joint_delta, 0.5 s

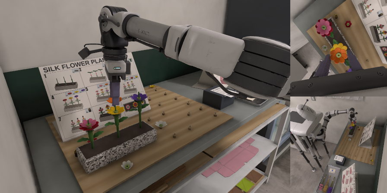R joints -100 108 79 88 77 98 118, 566 444 211, 3 9 -99, 94 -33 0, 46. Torso joints 615. Base. Camera 73 671 443, 75 -52 -40, -58 -81 -4

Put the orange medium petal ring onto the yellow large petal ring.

R500496504506504495496499 B500500500
